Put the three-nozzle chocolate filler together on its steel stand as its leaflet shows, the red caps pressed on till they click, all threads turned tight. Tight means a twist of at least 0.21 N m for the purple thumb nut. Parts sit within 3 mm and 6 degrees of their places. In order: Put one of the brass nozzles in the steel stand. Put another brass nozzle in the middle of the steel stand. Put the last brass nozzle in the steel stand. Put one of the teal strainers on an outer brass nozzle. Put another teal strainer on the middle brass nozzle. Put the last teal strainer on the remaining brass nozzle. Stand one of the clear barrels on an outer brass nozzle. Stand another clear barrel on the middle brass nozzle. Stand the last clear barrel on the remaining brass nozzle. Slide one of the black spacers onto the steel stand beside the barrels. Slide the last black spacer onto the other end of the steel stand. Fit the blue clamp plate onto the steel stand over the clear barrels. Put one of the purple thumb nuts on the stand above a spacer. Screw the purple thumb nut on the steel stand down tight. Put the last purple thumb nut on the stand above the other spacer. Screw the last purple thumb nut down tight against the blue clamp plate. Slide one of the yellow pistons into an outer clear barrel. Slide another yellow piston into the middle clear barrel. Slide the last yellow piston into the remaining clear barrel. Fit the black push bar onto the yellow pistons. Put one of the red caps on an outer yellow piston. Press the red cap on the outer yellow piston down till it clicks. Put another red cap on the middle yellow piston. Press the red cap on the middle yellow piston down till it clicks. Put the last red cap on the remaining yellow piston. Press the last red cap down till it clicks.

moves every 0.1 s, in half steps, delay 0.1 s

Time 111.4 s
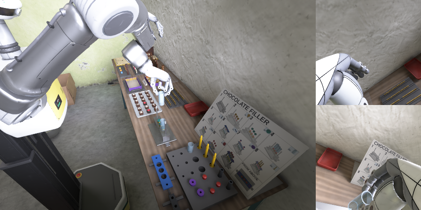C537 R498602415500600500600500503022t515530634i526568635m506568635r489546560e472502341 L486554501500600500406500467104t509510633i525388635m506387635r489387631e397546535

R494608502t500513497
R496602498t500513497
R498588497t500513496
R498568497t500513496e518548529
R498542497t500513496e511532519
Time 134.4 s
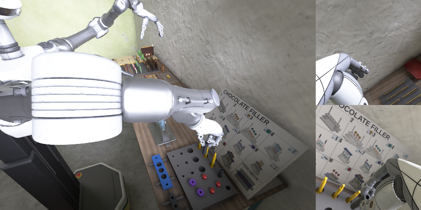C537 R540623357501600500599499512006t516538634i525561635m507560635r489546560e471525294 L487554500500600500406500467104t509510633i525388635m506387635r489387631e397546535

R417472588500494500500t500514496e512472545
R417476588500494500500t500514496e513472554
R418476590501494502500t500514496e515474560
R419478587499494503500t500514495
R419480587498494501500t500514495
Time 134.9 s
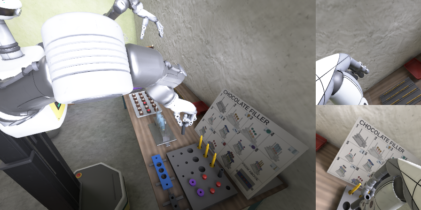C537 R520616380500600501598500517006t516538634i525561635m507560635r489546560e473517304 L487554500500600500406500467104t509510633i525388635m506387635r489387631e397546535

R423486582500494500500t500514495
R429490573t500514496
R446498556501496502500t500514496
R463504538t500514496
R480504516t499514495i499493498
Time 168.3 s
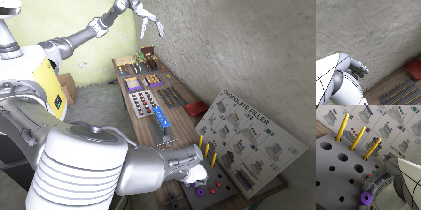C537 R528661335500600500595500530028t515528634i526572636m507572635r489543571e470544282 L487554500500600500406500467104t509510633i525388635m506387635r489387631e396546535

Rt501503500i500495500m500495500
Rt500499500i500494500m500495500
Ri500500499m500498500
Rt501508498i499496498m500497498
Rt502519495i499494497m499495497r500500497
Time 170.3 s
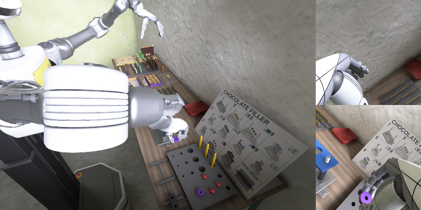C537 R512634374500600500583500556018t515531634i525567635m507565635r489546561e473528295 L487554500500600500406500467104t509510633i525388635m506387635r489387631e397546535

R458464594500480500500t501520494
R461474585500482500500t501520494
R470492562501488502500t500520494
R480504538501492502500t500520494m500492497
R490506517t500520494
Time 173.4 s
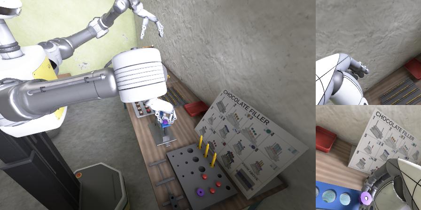C537 R502633399501600501600499497022t515529634i526568636m507566635r489546561e486534327 L487554500500600500406500467104t509510633i525388635m506387635r489387631e396546535

Rt500498500i500503500m500503500
Rt499497500i500503500m500504500
hold
Rt500499500i500503500m500503500r500499503
R496498498t500501500i500502500r500498506
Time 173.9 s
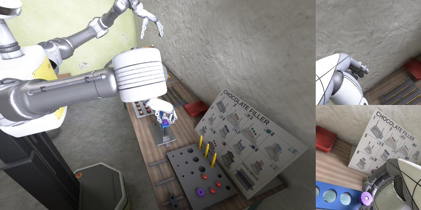C537 R502633399501600501600499497028t515527634i526571636m507571635r489546561e486534328 L487554500500600500406500467104t509510633i525388635m506387635r489387631e396546535

R483498500500498500500t500502500r500497507
R473498496500494500500m500501500r500499506
R481498469500494500500r500499505
R499500445500494500500i499497499r500500503
R519500450500494500500i498493499m500497500
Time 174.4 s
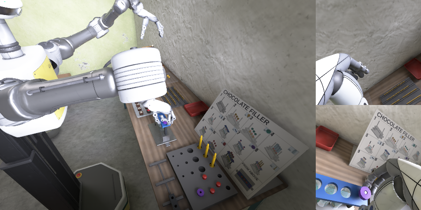C537 R500633396501600501600499500032t515528634i527579636m507574635r489543570e486533326 L487554501500600500406500467104t509510633i525388635m506387635r489387631e396546535

R535498481500492500500i498492498m500499500
R535498527500494500500i500498500e504500519
R525500561500494500500i500501500e510504554
R501498579500494500500
R478496578502492499500
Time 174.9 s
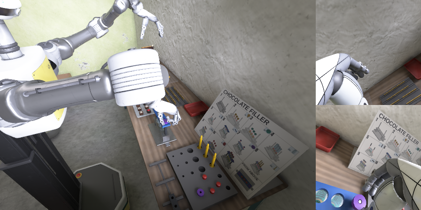C537 R506633399500600500600500507038t513518635i526572635m507572635r489543571e485533324 L487554500500600500406500467104t509510633i525388635m506387635r489387631e397546535

R463498549502494499500t502514499
R455500509500494500500
R461498464500494500500t500502500
R475500432500494500500t500499500
R502500418500494500500
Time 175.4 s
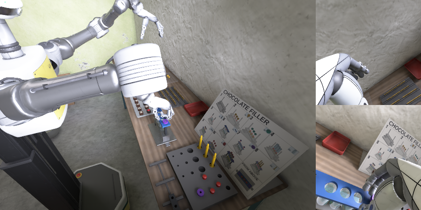C537 R498633404501600501599499513028t515530634i525573635m508577636r489543571e486533331 L487554501500600500406500467104t509510633i525388635m506387635r489387631e396546535

R522504419499494503500
R536504446499494503500i498493499m499489497
R539500486500494500500i498491499m500497499e497500488
R533498533500494500500i500498500m500500501e507500532
R516498566500494500500m500502501
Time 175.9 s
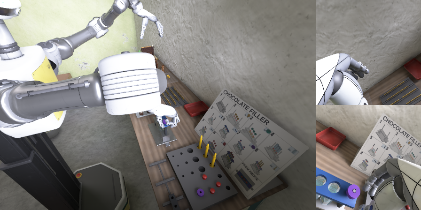C537 R505633392501600501598499519026t515529634i525572635m507571635r489543571e483532316 L486553500500600500406500467104t509510633i525388635m506387635r489387631e396546535

R490498577500494500500
R468496573502494499500i500501500
R456500542501494497500t502514499
R453500503500494500500t501507499
R466498460500492500500t500501500
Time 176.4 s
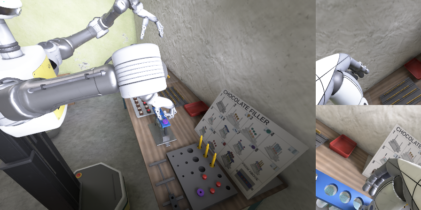C537 R502633407500600500597499524029t515528634i526573635m507573636r489543571e486533329 L487554501500600500406500467104t509510633i525388635m506387635r489387631e396546535

R487498431502494499500
R513500421502494499500
R531502425498494501500m498490497
R540504453498494501500i498493499m499490497e488494457
R542500493500494500500i498491499m500498499
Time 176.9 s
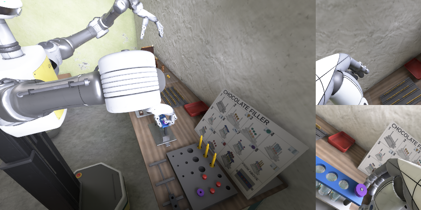C537 R502633393501600500595499530029t515529634i526576636m507573635r489543571e483531315 L487554501500600500406500467104t509510633i525388635m506387635r489387631e396546535

R528498537500494500500i500498500
R507498568498494501500m500501501
R479498575500494500500
R457496568502494499500i500501500
R450498537502494499500t502514498
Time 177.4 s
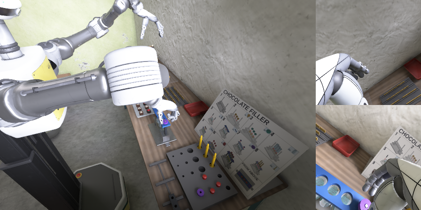C537 R504633404500600500593500536036t513520635i526572636m507572635r489543571e484531322 L487554500500600500406500467104t509510633i525388635m506387635r489387631e397546535

R454500497500494500500
R472500456500494500500t500502500e493492466
R495498429500494500500t500499501e485490440
R523498424500494500500e482490428
R542502430500494500500t500499500m498490497e482496435
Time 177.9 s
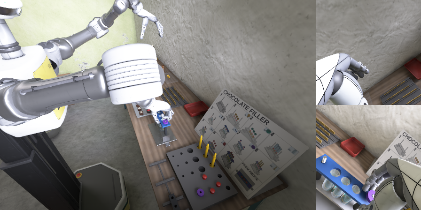C537 R498633399501600501591499542034t515529634i526575636m508583638r489543571e484530320 L486554501500600500406500467104t509510633i525388635m506387635r489387631e396546535

R549502459498494501500i498493499m499489497
R542500498500494500500i498491498m500498499
R521498541500494500500i500498499
R496500568500494500500m500502500
R469498572500494500500i500501501
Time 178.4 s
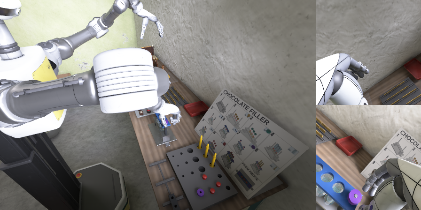C537 R507633397500600501588500547027t515528634i526571635m507572635r489543571e482530314 L487554500500600500406500467104t509510633i525388635m506387635r489387631e397546535

R447496561502494499500
R445498530502494499500t502514498
R454500490500494500500e499496498
R479500451500494500500t500502500
R506498431500494500500t500499501
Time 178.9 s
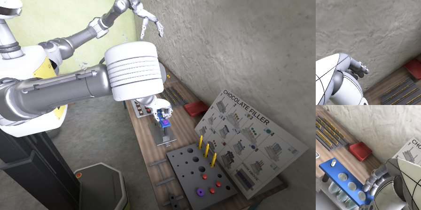C537 R497633405500600500586500552026t515530634i525572636m507573635r489543571e484530323 L487554501500600500406500467104t509510633i525388635m506387635r489387631e396546535

R534500429500494500500
R551502436498494501500t500499500m499490498
R552502467498494501500m499490498
R542498505500494500500i498492498m500498500
R516498545500494500500i500498499
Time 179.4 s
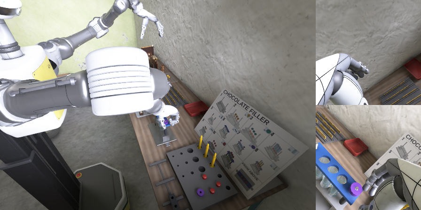C537 R506633393500600500582500557027t515529634i526573636m507571635r489543571e480528310 L487554500500600500406500467104t509510633i525388635m506387635r489387631e396546535

R486498565500494500500e517502564
R458498565500494500500i500501500m500501500
R438496555502494499500
R441498523502494499500t502514498
R455500487500494500500t501507499
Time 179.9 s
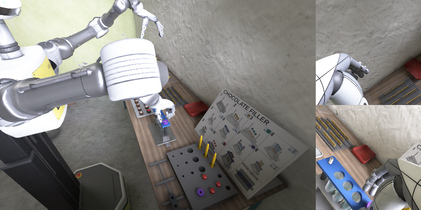C537 R500633406500600500579500561030t515526634i525572635m507573635r489543571e483529321 L487554500500600500406500467104t509510633i525388635m506387635r489387631e397546535

R485498450500494500500t500502500
R514498432500494500500t500499500
R544498433500494500500e481486448
R559502445500494500500t500499500m498490498e485484471
R558502475500494500500m499489497e496488501
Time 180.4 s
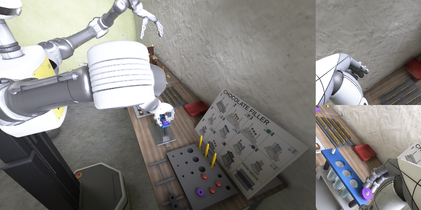C537 R502633396501600500575499566033t515529634i527580636m507576636r489543571e480527312 L486554501500600500406500467104t509510633i525388635m506387635r489387631e396546535

R541500511500494500500i499492499m500498500
R505498543500494500500i500498500
R473498552500494500500
R462498526i500501500m500501500
R467498498
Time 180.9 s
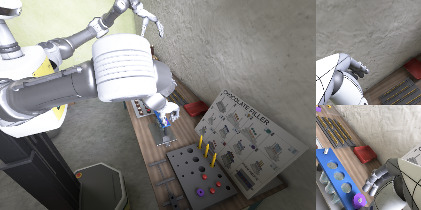C537 R505634400500600500571500570034t514522635i525572635m507572635r489543571e481526316 L487554500500600500406500467104t509510633i525388635m506387635r489387631e397546535

R481498486t501508499
hold
Rt500501500
hold
R496500498
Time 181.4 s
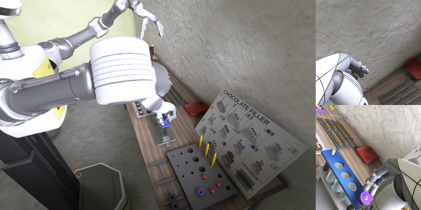C537 R502633399500600500571499570027t515529634i525572635m507572635r489543571e481526315 L487554500500600500406500467104t509510633i525388635m506387635r489387631e396546535

R490498492500496500500
R487498485500490500500
R510498472500488500500
R535500466500488500500
R543500485500488500500i499495499
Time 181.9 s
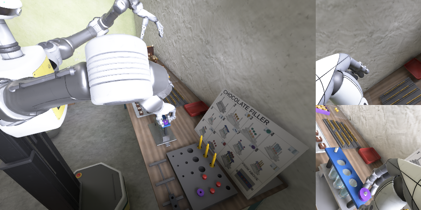C537 R503633396500600500566499575030t515529634i526577636m507573635r489543571e480525312 L486554501500600500406500467104t509510633i525388635m506387635r489387631e396546535

R531500513500488500500i499494499
R499498542500488500500i500499500e512500545
R468498553500488500500e514514534
R444498543500488500500
R431498530502486499500
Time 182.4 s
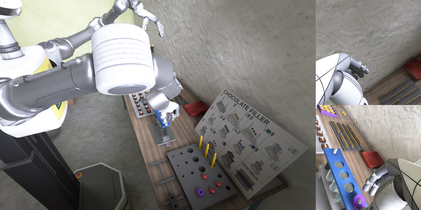C537 R505634402500600500558500581037t513520635i525572635m507573635r489543571e481523318 L487554500500600500406500467104t509510633i525388635m506387635r489387631e397546535

R442498503502488499500t502512499
R465498478500488500500
R501500456499488503500t500501500
R529502451501488502500e482436544
R550500463502490499500
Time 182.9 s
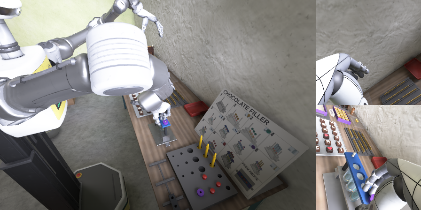C537 R496633400500600500549500587026t515530634i526572635m507574635r489543571e480523316 L486554501500600500406500467104t509510633i525388635m506387635r489387631e396546535

R557500473499492498500t500499500m499492498e480426620
R554498487497492499500m499491498e487456606
R538498506497490499500i498493499m500498500e494480587
R514498527498488501500i499497500e499496566
R481498540499488498500i500499500m500501500e500502546
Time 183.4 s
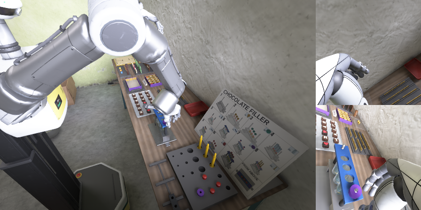C537 R509633397500600501540499592027t515529634i525572635m507571635r489543571e476509337 L487554500500600500406500467104t509510633i525388635m506387635r489387631e397546535

R451498541499488498500i500501500m500501500e502504521
R432498525499488498500e503504493
R424498506501488502500e504506478
R447496486503488501500t502512499e502504472
R483498468501488502500t501505499
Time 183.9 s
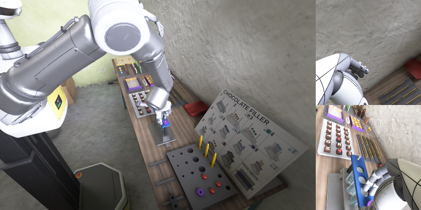C537 R496633403500600500529500596029t515527634i525573635m507572635r489543571e476509338 L487554500500600500406500467104t509510633i525388635m506387635r489387631e397546535

R524500464501488502500t500501500
R547500473500490500500
R537500494
R520500508t500499500
R506500508i500499500m500497499
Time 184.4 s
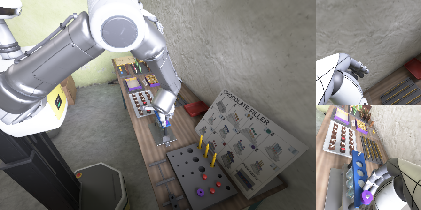C537 R502633399500600500521500598028t515529634i525573635m507574636r489543571e476508339 L487554501500600500406500467104t509510633i525388635m506387635r489387631e396546535

R499498503
hold
Rt500502500i500498500m500498500
Rt501505500i500495500m500496500
Ri500495500m500496500
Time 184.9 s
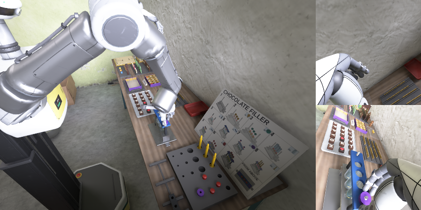C537 R502633399500600500522500598026t515529634i525572636m507571635r489543571e476508341 L487554500500600500406500467104t509510633i525388635m506387635r489387631e396546535

Rt500499500i500495500m500495500
Rt500499500i500499500m500496500
Rt500502499i500498499m500499500
Rt502516496i499493498m500496498r500500499
Rt503527491i498488496m499491495r500500497
R499498498500512500500t504533488i497484495m499487494
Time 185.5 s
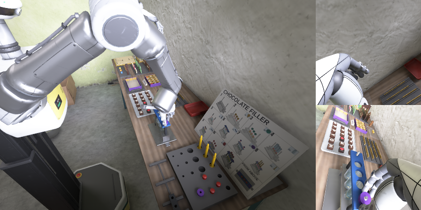C537 R502633400500600500522500598021t515530634i526568635m507567635r489543571e476508341 L487554500500600500406500467104t509510633i525388635m506387635r489387631e396546535

R498500501500550500500t503531488r500500497
R496500501500588500500t503530488r500500497e525562388
R495500496501610502500t503532488i498486495r500500497e533592385
R495498496503616501500t503532488r500500497
R496498501502616499500t503531488i498484494r500501497e528558520
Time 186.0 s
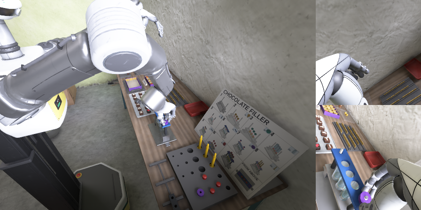C537 R502634399500600500566501575018t516532634i525567636m506566635r489544566e479517324 L486554500500600500406500467104t509510633i525388635m506387635r489387631e396546535

R495498503499616498500t503531488r500501497
R497498502499618498500t503529488r500501497
R499498498499618498500t503530488i496488495m500485493r500501498e515530596
R498498497499616498500t503530488
R497498492497606499500t503530489i496488496m499480492r499502499
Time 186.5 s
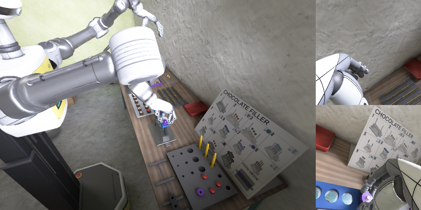C537 R502633400500600501599500483016t516534634i527563635m506569635r489545561e485528337 L486554501500600500406500467104t509510633i525388635m506387635r489387631e396546535

R495498489498568501500t502528489i497491497m499478491
Rt502527489m498476490
Rt503526489i498491496m498480492
Rt503526489
R489498483498510501500t503526489
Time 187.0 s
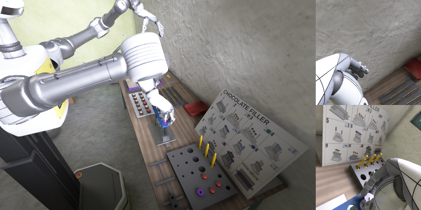C537 R503633402501600500579500438011t517538633i525559634m507572636r488547560e486532347 L487554501500600500406500467104t509510633i525388635m506387635r489387631e396545535

R491498484498544501500t503526489
R490500485498570501500t503526489
R487498485499554503500t503526489
Rt503526489i498494497
R485500486501506502500t503526489
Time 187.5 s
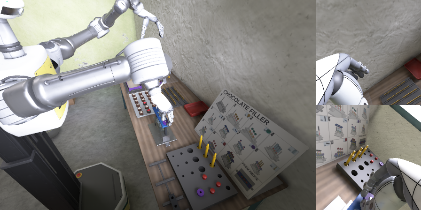C537 R503633401501600500555499416011t517538633i525557633m507573637r488547560e487536351 L487554501500600500406500467104t509510633i525388635m506387635r489387631e396545535

Rt503526489
Rt503526489
Rt502519493i498495498m500485494
Rt500506499i499499500m500495499
Rt500499500i500501500m499500500
Rm499500500
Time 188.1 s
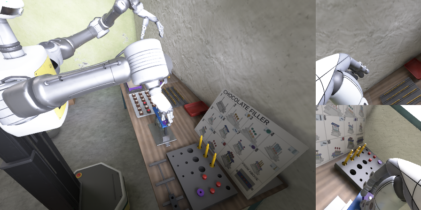C537 R503633401501600500553499415012t516537633i526558633m507573637r488547560e487536351 L487554501500600500406500467104t509510633i525388635m506387635r489387631e396545535

Rt500500499i499500499m500501499
Rt500500499i499500499
Rt500498499i499502499m500503499
Rt499492500i499509500m500505499r500498504
Rt498488501i500515501m500505499r500499505
Rt498490501i497516501m500502499r500499506
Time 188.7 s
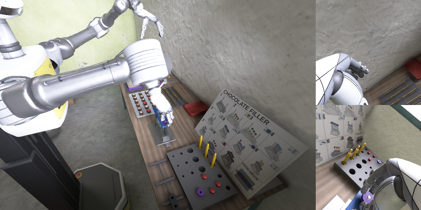C537 R502633401501600500552500415022t516533633i528565634m507577636r488546561e487536351 L487554501500600500406500467104t509510633i525388635m506387635r489387631e396546535

Rt499496501i497511501m500499500r501499506
Ri498502501m500497500r501499505
R502496499t500499500i500499501m500499500r501498504
R503478493500498500500
R506458484m500501500
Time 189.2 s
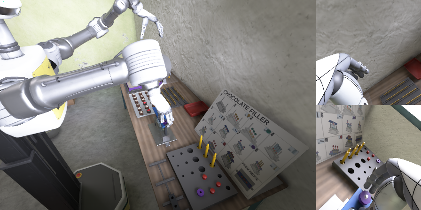C537 R502633400500600500552500415038t514524634i525579635m507577636r489544570e487537350 L487554500500600500406500467104t509510633i525388635m506387635r489387631e396546535

R512454468500496500500
R518464449500492500500e494468453
R530482426500488500500
R538498411500486500500
R543512400500484500500
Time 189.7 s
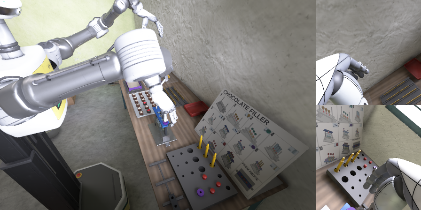C537 R505625392500600500556500417039t514523634i526579636m507578635r490543571e485529340 L486554500500600500406500467104t509510633i525388635m506387635r489387631e396546535

R544522397500484500500
R540530400500484500500
R540536402500486500500
R541538404499486498500
R539542405499486498500e486516437
